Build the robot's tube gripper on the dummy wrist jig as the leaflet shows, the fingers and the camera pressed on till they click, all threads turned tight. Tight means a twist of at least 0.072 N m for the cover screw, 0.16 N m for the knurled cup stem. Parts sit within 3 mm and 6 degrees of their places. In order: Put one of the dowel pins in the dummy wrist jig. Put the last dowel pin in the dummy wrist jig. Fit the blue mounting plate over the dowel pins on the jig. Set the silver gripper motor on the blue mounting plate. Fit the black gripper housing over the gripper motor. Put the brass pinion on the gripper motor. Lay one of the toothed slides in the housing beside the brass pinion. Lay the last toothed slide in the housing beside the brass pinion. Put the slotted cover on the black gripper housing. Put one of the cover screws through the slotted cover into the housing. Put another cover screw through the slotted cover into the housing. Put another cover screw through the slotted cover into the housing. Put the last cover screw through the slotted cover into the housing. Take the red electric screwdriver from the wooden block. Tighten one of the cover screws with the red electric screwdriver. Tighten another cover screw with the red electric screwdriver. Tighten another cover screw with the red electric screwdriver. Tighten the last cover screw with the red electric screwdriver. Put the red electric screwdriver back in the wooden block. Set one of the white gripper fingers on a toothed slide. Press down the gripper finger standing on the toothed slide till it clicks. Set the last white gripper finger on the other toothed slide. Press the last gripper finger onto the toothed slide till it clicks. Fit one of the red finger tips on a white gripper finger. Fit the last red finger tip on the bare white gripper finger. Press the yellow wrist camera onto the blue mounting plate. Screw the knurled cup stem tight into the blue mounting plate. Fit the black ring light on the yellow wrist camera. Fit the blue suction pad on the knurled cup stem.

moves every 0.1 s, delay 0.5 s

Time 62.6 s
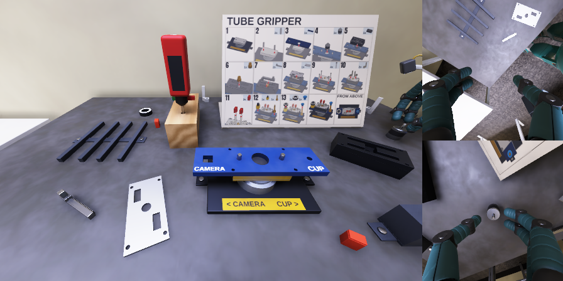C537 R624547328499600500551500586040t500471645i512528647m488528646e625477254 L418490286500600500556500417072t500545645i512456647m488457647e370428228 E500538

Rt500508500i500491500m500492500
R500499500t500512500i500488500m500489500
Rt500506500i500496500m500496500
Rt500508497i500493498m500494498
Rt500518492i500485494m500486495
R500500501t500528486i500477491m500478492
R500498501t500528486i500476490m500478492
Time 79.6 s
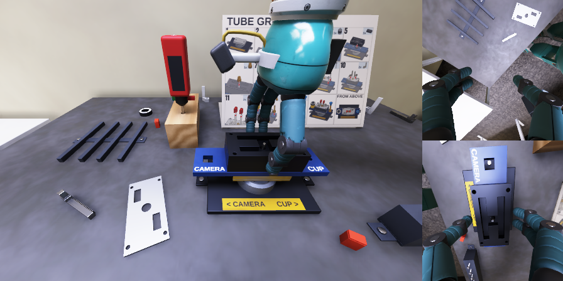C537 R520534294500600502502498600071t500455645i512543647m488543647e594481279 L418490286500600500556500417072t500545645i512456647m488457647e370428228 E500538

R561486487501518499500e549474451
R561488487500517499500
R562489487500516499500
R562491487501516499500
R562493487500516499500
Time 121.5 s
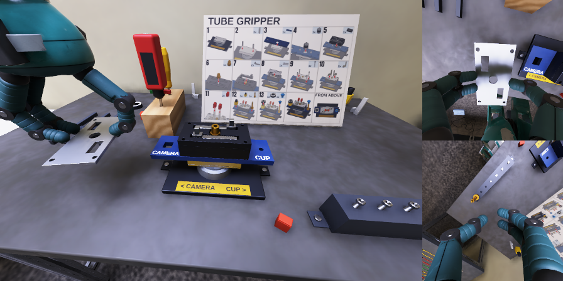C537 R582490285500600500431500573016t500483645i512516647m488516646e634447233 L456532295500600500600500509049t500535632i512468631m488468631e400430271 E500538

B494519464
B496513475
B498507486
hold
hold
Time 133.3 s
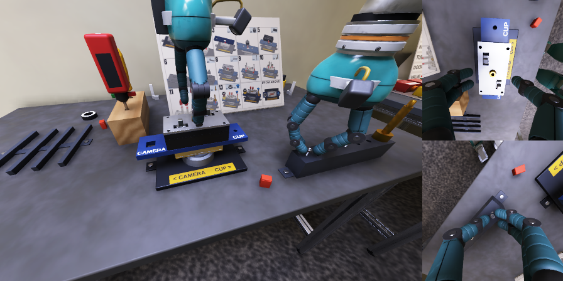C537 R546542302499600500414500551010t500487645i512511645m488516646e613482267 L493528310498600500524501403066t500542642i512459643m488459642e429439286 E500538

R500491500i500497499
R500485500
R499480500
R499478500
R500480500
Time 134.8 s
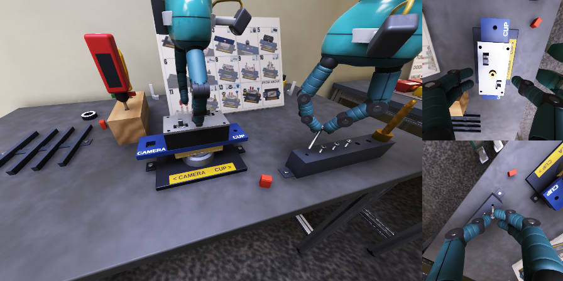C537 R546530302499600500414500551006t500490644i512509644m488516646e613476267 L493528310498600500524501403066t500542642i512459643m488459642e429439286 E500538

R450480509500506499500 L457467486499496499500e457481476
R444485509500506500500e450487526 L452469485499496499500e453484471
R443489509500506500500e448480522 L450471484499496500500
R442493510500506499500e445484518 L449474483499495500500
R442498510500506499500e443493514 L447478482499495500500
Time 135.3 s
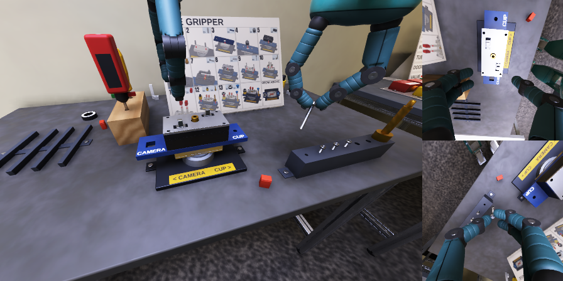C537 R537519304500600500416500555006t500490644i512509644m488516646e607472273 L485514307498600501527502404066t500542642i512459643m488459642e422432282 E500538

R443500510500506500500e444497509 L446479482500496500500
R446503509500506500500e446498505 L446480482500496500500
R455507507501506500500 L447483483499496500500
R465510506501505500500 L450487484499496500500
R479512505 L456491486500496500500
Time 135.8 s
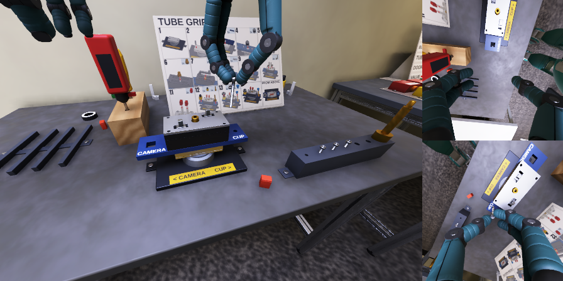C537 R506513309502600499423503564006t500490644i512509644m488516646e579465287 L458499299499600500535501406066t500542642i512459643m488459642e397424265 E500538

R491514502 L464495488499496501500
R498509500500501501500 L474500492499497501500
L484504495
L492504497500499500500
hold
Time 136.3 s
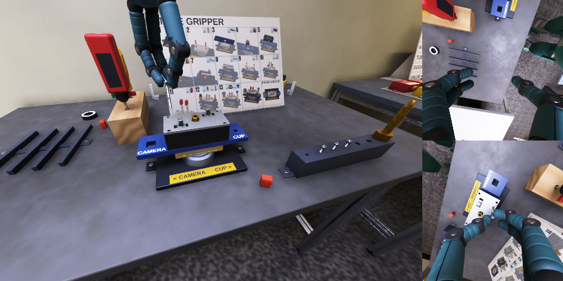C537 R481516313503600498430503572006t500490644i512509644m488516646e551464289 L428489289500600501542500409066t500542642i512459643m488459642e375427240 E500538

hold
hold
R500502501501500499500 L500500501
R500503501
R500502500
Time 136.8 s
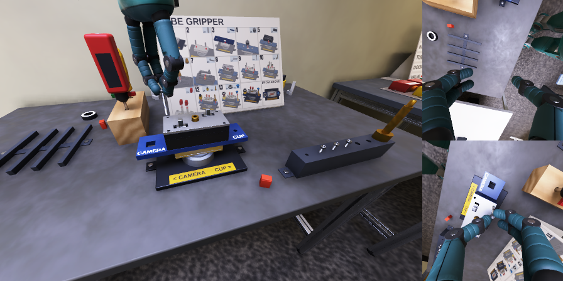C537 R480519313502600498431503572006t500490644i512509644m488516646e549466289 L418489286500600500546500411066t500542642i512459643m488459642e368432229 E500538

hold
hold
hold
R500501500
R500502500
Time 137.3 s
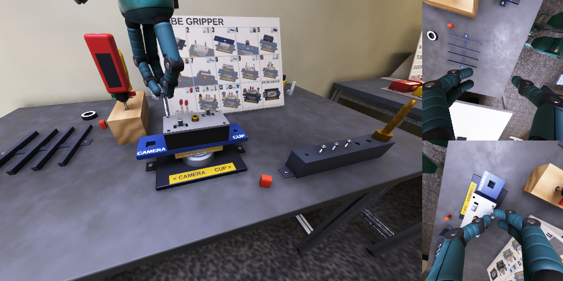C537 R480520314503600499431503572006t500490644i512509644m488516646e549466289 L418489286500600500546500411066t500542642i512459643m488459642e368432230 E500538

R500503500
hold
R500501500
hold
hold
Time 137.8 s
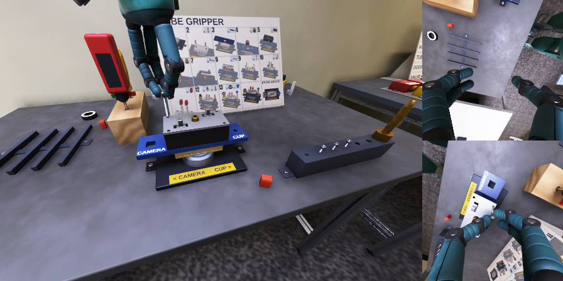C537 R480520314503600499431503572006t500490644i512509644m488516646e549467289 L418489286500600500546500411066t500542642i512459643m488459642e368432230 E500538

R500501499
R500502499
R500503500
hold
R500501500
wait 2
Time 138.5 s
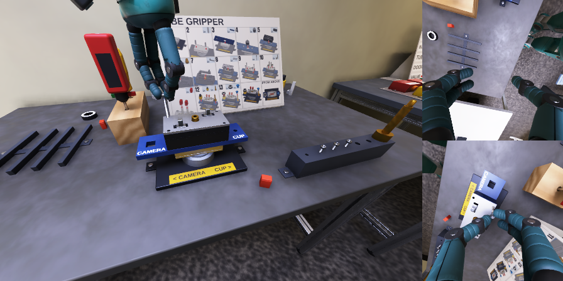C537 R480521313503600499431503572006t500490644i512509644m488516646e549467289 L418489286500600500546500411066t500542642i512459643m488459642e368432230 E500538

R500504500
R500508500
R500510500
R500510500
R500510500
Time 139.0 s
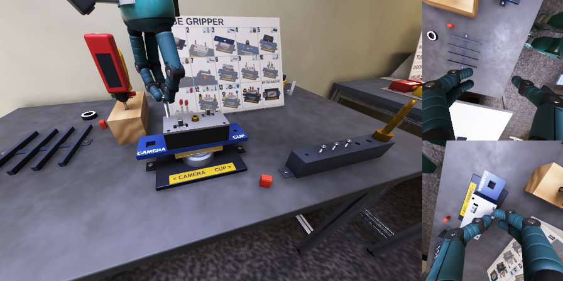C537 R480522313503600499431503572006t500490644i512509644m488516646e549468289 L418489286500600500546500411066t500542642i512459643m488459642e368432230 E500538

R500509500
R500507500
R500504500
hold
hold
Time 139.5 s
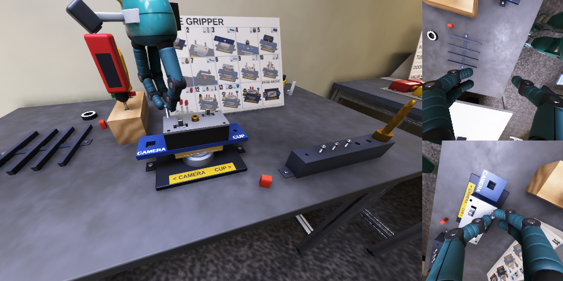C537 R480527313503600499431503572006t500490644i512509644m488516646e549470289 L418489286500600500546500411066t500542642i512459643m488459642e368432230 E500538

Ri500498499
R500499500t500501500i500499500
Rt500499500i500501500m500501500
Rt500498500i500502500m500503500
Rt500498500i500502500m500501500
Rm500499500
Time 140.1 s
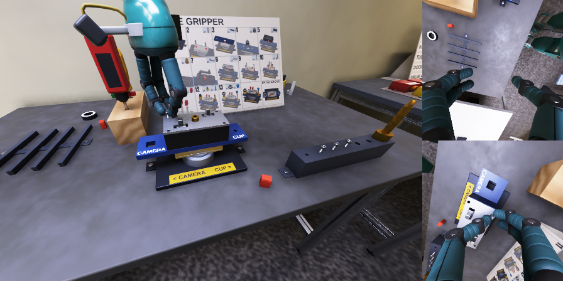C537 R480529313503600499431503572006t500490644i512509644m488516646e549472289 L418489286500600500546500411066t500542642i512459643m488459642e368432230 E500538

Rt500497500
R500498500t500496500i500503501m500499500
R501490500
R504482499t500497501i500504502
R519482497500500501500
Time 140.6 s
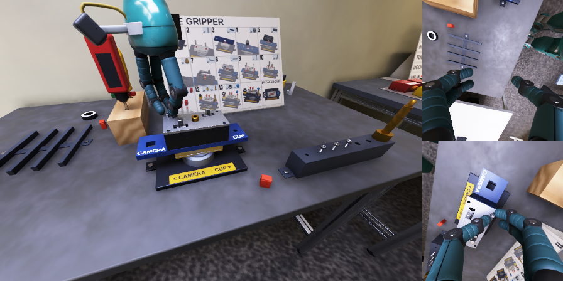C537 R480529313503600499431503572010t500488645i512511644m488518646e549472289 L418489286500600500546500411066t500542642i512459643m488459642e368432230 E500538

R537487496
R551492495e553496499
R559494493500499501500e560496495
R562498492e562499489
R562501492
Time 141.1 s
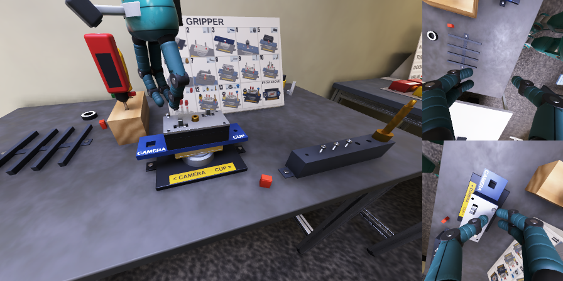C537 R482524313503600499431502572015t500483645i512515646m488516646e550470289 L418489286500600500546500411066t500542642i512459643m488459642e369432230 E500538

R561502492
R561504492499500500500
R561506493
R557507493500500500500
R549510494
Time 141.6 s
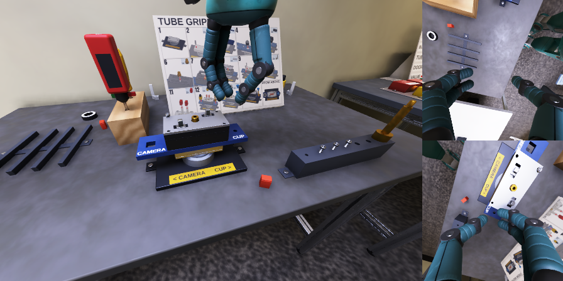C537 R512520309501600500430500572016t500483646i512516646m488516646e579468287 L418490286500600500546500411066t500542642i512459643m488459642e368432230 E500538

R539511495500499501500
R525513497
R513513499
R505509499
hold
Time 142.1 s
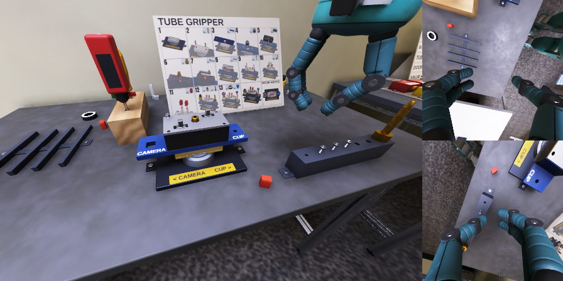C537 R545523305500600501430500572016t500483646i512516646m488516646e609469272 L418490286500600500546500411066t500542642i512459643m488459642e368432230 E500538

hold
hold
R500508500e499500502
R499517500500501499500
R499524500
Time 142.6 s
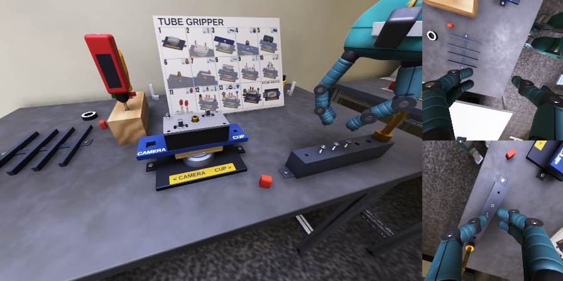C537 R555529304499600500430499571016t500483646i512516646m488516646e618470263 L418490286500600500546500411066t500542642i512459643m488459642e368432230 E500538

R499525500
R500523500
R500516500
R500508500
R500502500
hold
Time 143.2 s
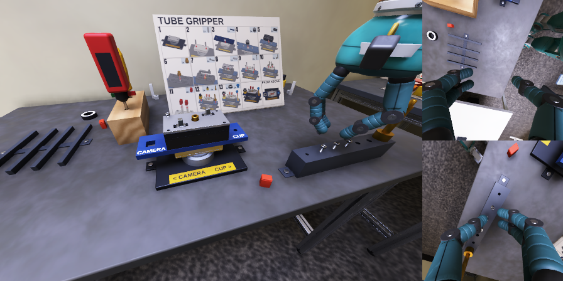C537 R554535304500600500430500572016t500483646i512516646m488516646e618472264 L418489286500600500546500411066t500542642i512459643m488459642e368432230 E500538

hold
hold
R499500499
hold
hold
hold
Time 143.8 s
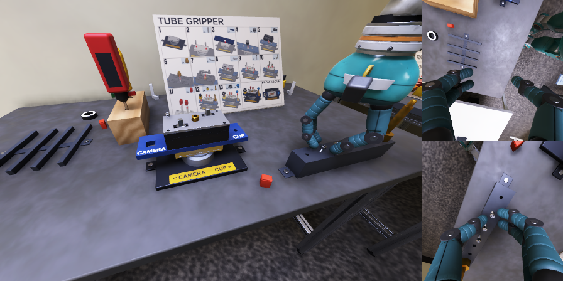C537 R554543304500600500430500572016t500483646i512516646m488516646e617476264 L418489286500600500546500411066t500542642i512459643m488459642e368432230 E500538

Rt500504499i500496498
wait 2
Rt500503499i500497499
Rt500503499i500497499
hold
Rt500503500i500497500
hold
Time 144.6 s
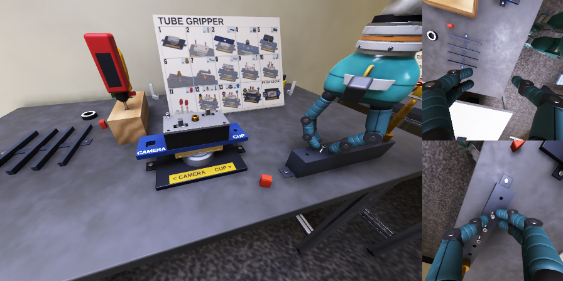C537 R554543303500600500430500572011t500486645i512513645m488516646e617476264 L418489286500600500546500411066t500542642i512459643m488459642e368432230 E500538

hold
Rt500502500i500497499
Rt500503500
hold
R500499500
R500495500
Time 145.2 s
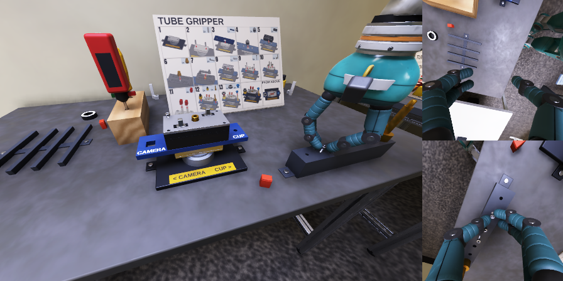C537 R554543303500600500430500572007t500489644i512510645m488516646e617476264 L418489286500600500546500411066t500542642i512459643m488459642e368432230 E500538

R500491500
R500485501
R500481500
R500479500
R500479500
R500487500
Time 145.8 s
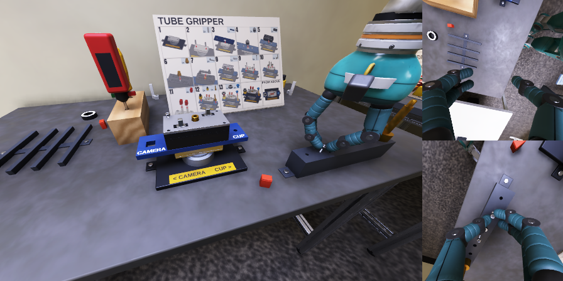C537 R554542303500600500430500572006t500490645i512510645m488516646e617475264 L418489286500600500546500411066t500542642i512459643m488459642e368432230 E500538

hold
hold
R495490502500502500500
R488480504500504500500
R475476508500508500500
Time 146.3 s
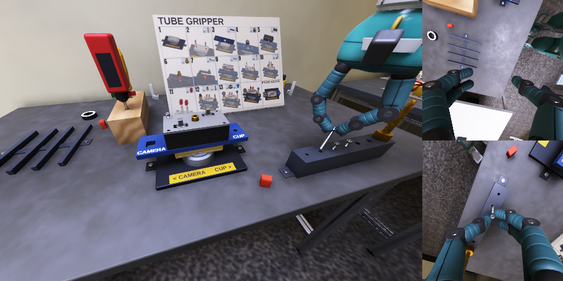C537 R554531304500600501430500572006t500490645i512510645m488516646e618470264 L418489286500600500546500411066t500542642i512459643m488459642e368432230 E500538

R462477511499512499500
R450479515499515499500e455492533
R442482518500517499500
R438486519500517499500
R440492518500517499500
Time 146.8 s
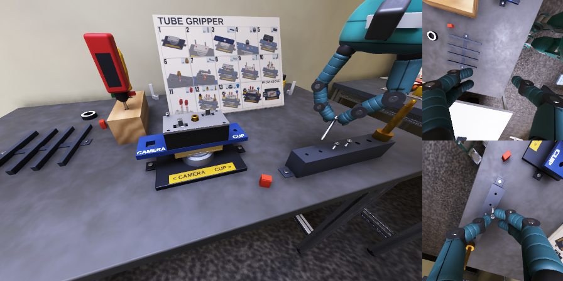C537 R552526304500600501432500574006t500490645i512510645m488516646e616469266 L418489286500600500546500411066t500542642i512459643m488459642e368432230 E500538

R447497516500516499500
R457503512500514500500
R473510508501509500500
R488514504501504500500
R496510501
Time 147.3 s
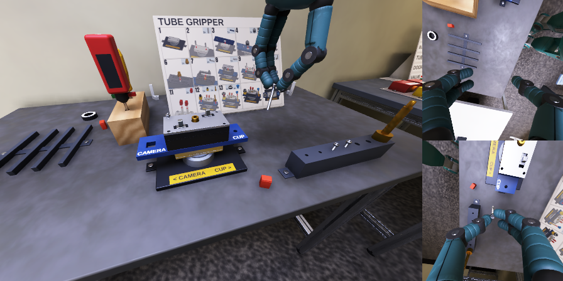C537 R524516313502600498456502590006t500490645i512510645m488516646e591466283 L418490286500600500546500411066t500542642i512459643m488459642e369432230 E500538

hold
hold
hold
R501502501501500500500
R501503501
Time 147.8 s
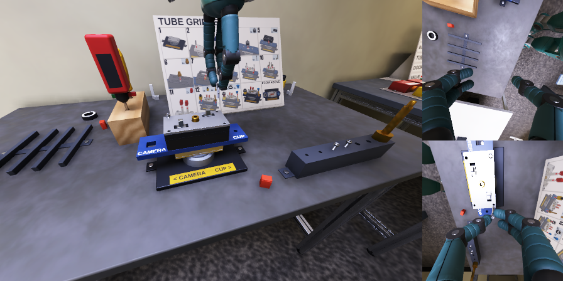C537 R504519319503600498476503597006t500490645i512510645m488516646e570467288 L418490286500600500546500411066t500542642i512459643m488459642e369432230 E500538

hold
R500501500500500499500
hold
hold
R500500500500500501500
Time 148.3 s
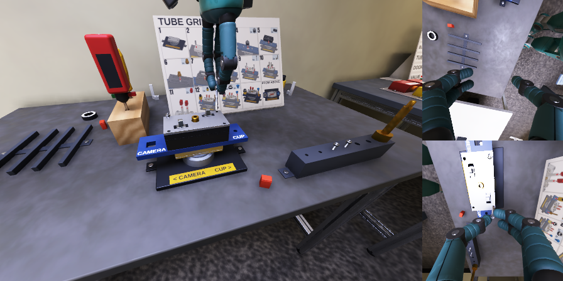C537 R504520319503600498476502597006t500490645i512510645m488516646e570468288 L418490286500600500546500411066t500542642i512459643m488459642e368432230 E500538

hold
R501501499
R500502499
R500502500
hold
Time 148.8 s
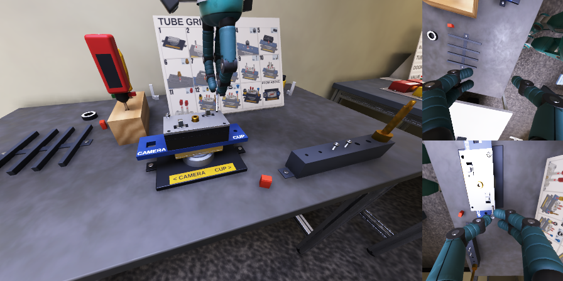C537 R504520319503600499476502597006t500490645i512510645m488516646e570468288 L418490286500600500546500411066t500542642i512459643m488459642e369432230 E500538

R500501500
hold
hold
hold
R500502500
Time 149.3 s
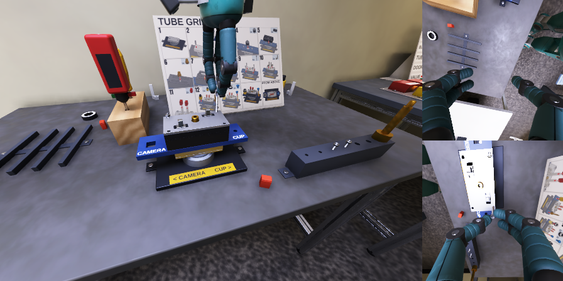C537 R504521319503600499476502597006t500490645i512510645m488516646e571468288 L418490286500600500546500411066t500542642i512459643m488459642e368432230 E500538

R500504500
R500506500
R500508500
R500510500
R500510500
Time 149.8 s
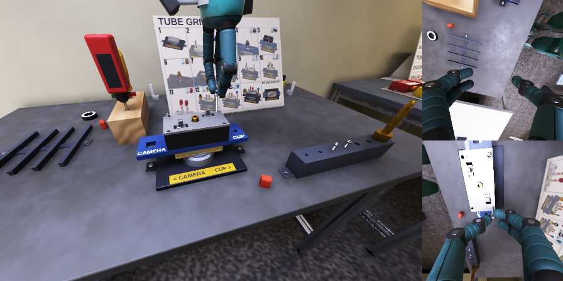C537 R504521319503600499476502597006t500490645i512510645m488516646e571469288 L418490286500600500546500411066t500542642i512459643m488459642e368432230 E500538

R500510500
R500509500
R500507500e500500500
hold
R500501500
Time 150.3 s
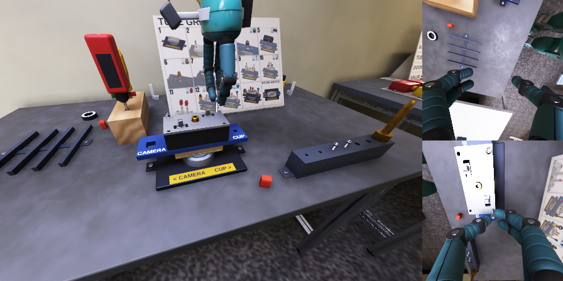C537 R504526319503600499476502597006t500490645i512510645m488516646e571471288 L418490286500600500546500411066t500542642i512459643m488459642e368432230 E500538

hold
hold
hold
R500499500t500501500i500499500
Rt500499500i500499500
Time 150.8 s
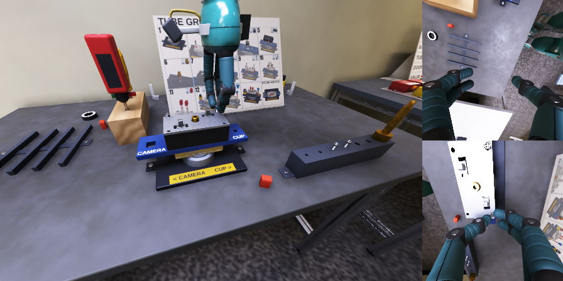C537 R504529319503600499476502597006t500490645i512510645m488516646e571472288 L418490286500600500546500411066t500542642i512459643m488459642e369432230 E500538

Rt500498500i500502500m500502500
Rt500497500i500503500m500503500
Rt500497500i500503500
Rt500495500m500499500
Ri500502501
R500498500t500497500i500503501
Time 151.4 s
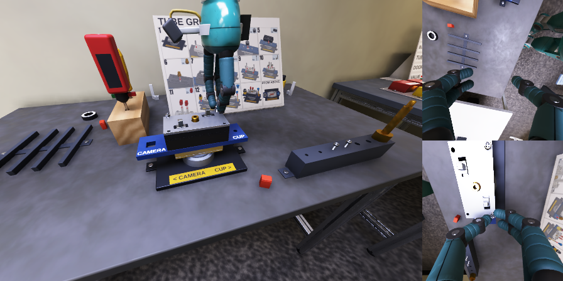C537 R504529319503600499476502597007t500490646i512510645m488516646e571472288 L418490286500600500546500411066t500542642i512459643m488459642e368432230 E500538

R500490500
R504482499t500499500i500502501
R518482496500497500500
R535486492500494501500
R549491489500493501500
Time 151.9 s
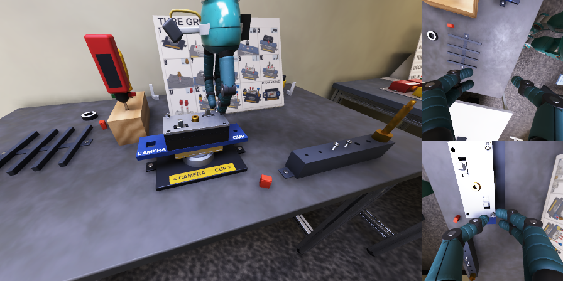C537 R504529319503600499476502597014t500484646i512513645m488518646e571472288 L418490286500600500546500411066t500542642i512459643m488459642e368432230 E500538

R558496487500493501500
R560499486500493501500
R559502486500493500500e553495471
R558505487500493500500e549494467
R556508487500493501500e544496465
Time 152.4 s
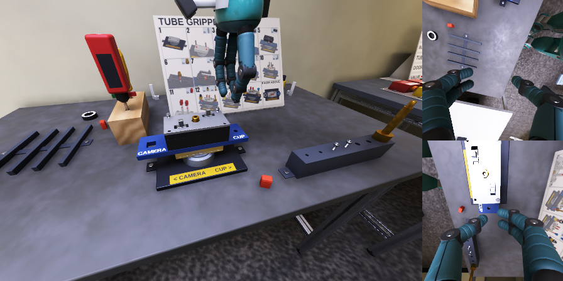C537 R512522317502600499472501596017t500483646i512516647m488517646e579469287 L418490286500600500546500411066t500542642i512459643m488459642e369432230 E500538

R548511489500493501500
R538513491499494500500
R523513495500496500500
R511513498
R505509499
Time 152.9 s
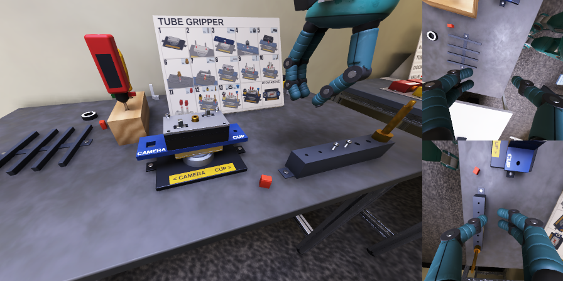C537 R544522310500600501459499591017t500482646i512516647m488517646e609467272 L418490286500600500546500411066t500542642i512459643m488459642e368432230 E500538

hold
hold
hold
R499508501
R499517501499500500500
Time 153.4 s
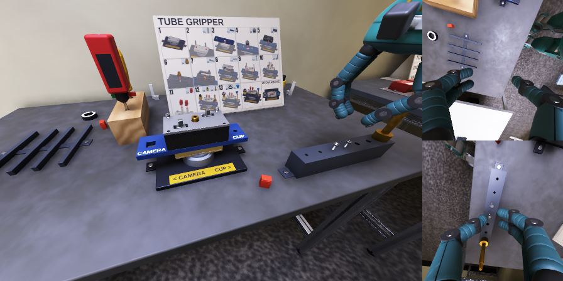C537 R562528305499600501451498587017t500482646i512516647m488517646e622467259 L418490286500600500546500411066t500542642i512459643m488459642e368432230 E500538

R499524500
R499526500
R500522500
R500515500
R500508500
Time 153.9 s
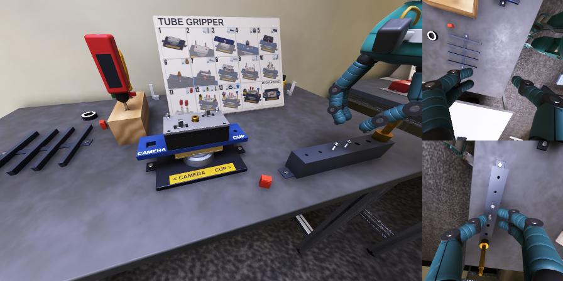C537 R562532305499600501451499587017t500482646i512516647m488517646e622468259 L418490286500600500546500411066t500542642i512459643m488459642e369432230 E500538

hold
hold
hold
Rt500504499i500496498
hold
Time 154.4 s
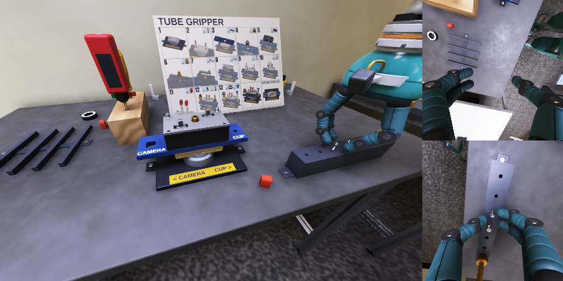C537 R562543305499600500451500587017t500482646i512516647m488517646e621474259 L418490286500600500546500411066t500542642i512459643m488459642e368432230 E500538

hold
Rt500503500i500496499
Rt500503499
Rt500503499i500497499
Rt500504499i500497499
Ri500497499
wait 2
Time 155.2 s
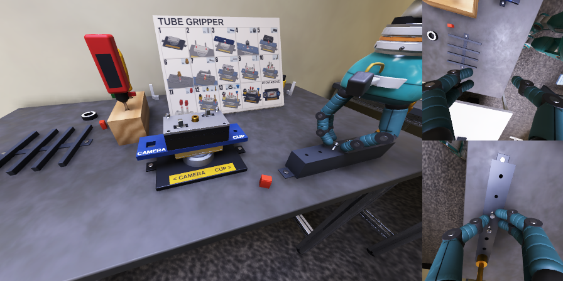C537 R562543305499600500451499587011t500486645i512512645m488517646e621475259 L418490286500600500546500411066t500542642i512459643m488459642e368432230 E500538

R500496500t500502500
R500491500
R500485500
R500480500
R500478501
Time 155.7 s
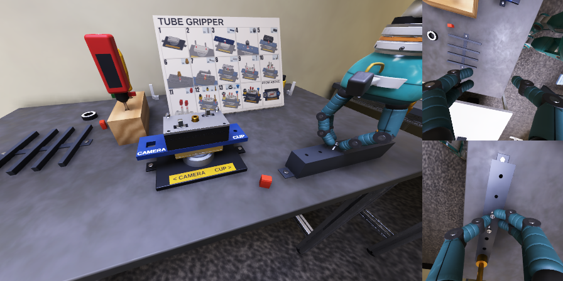C537 R562543305499600500451499587007t500490644i512510644m488517646e621475259 L418490286500600500546500411066t500542642i512459643m488459642e368432230 E500538

R500480500
R500487500
hold
hold
hold
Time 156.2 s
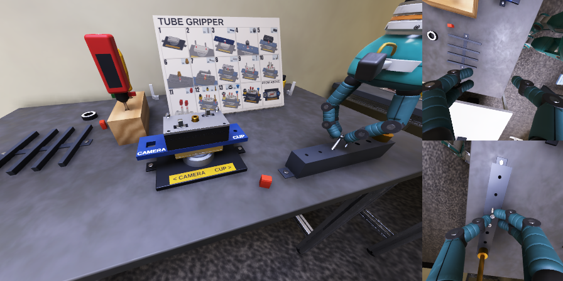C537 R562537305499600500451499587006t500490645i512510644m488517646e621472259 L418490286500600500546500411066t500542642i512459643m488459642e368432230 E500538

R494491500500499499500
R486482499500497499500
R473478499500494500500e485491517
R460477498499492500500e476492525
R448477498499490499500e465495532
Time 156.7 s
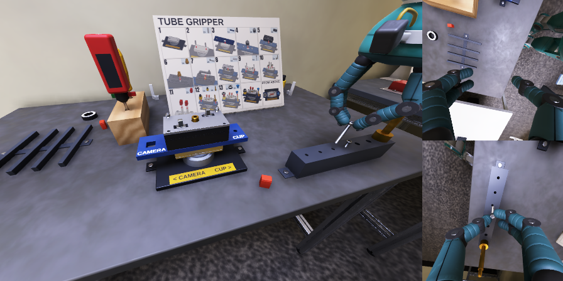C537 R562531305499600500451499587006t500490645i512510644m488517646e622469259 L418490286500600500546500411066t500542642i512459643m488459642e368432230 E500538

R441479498500489499500e456496534
R437483497500489499500e450496533
R436485497500489500500e446495531
R435488497500489500500e443495527
R435491497500489500500e440495521
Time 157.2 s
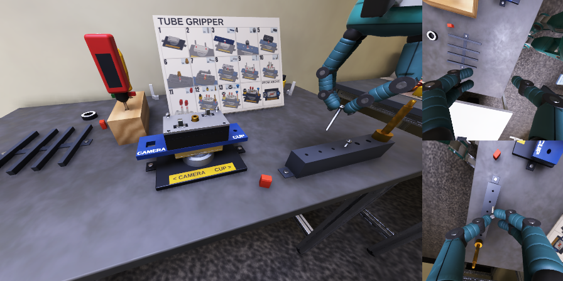C537 R551522305500600500444500583006t500490645i512510644m488517646e615466267 L418489286500600500546500411066t500542642i512459643m488459642e368432230 E500538

R435494497500488500500
R438500497500488500500
R447509497501490500500
R459515498501492500500
R477518499500495500500
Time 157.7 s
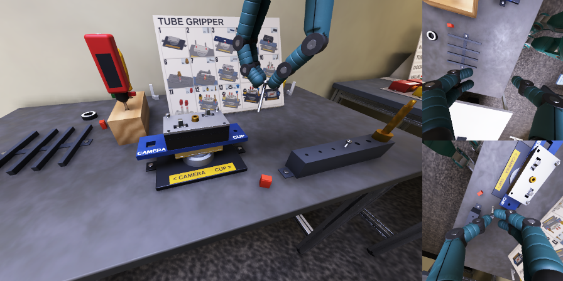C537 R516513304502600499428502569006t500490645i512510644m488517646e587463284 L418490286500600500546500411066t500542642i512459643m488459642e368432230 E500538

R491518500
R498511500501499501500
R500504500
hold
hold
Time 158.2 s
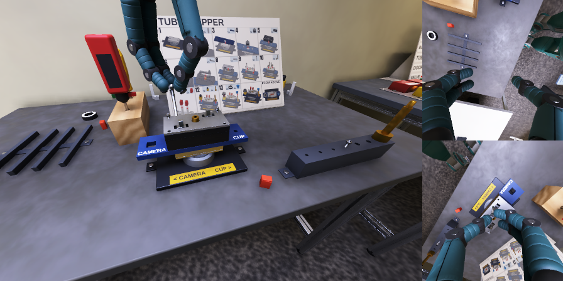C537 R485515302503600500415503553006t500490645i512510644m488517646e557464289 L418490286500600500546500411066t500542642i512459643m488459642e369432230 E500538

R501501500499500500500
R501503500
R500503500
R500503500
R500502500
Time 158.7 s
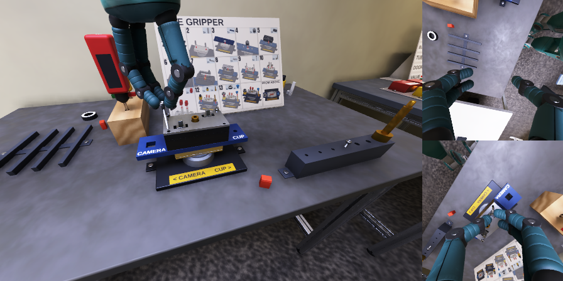C537 R483520302503600501414502551006t500490645i512510644m488517646e555467289 L418490286500600500546500411066t500542642i512459643m488459642e369432230 E500538

R500501500
hold
hold
R500502500
R500505500
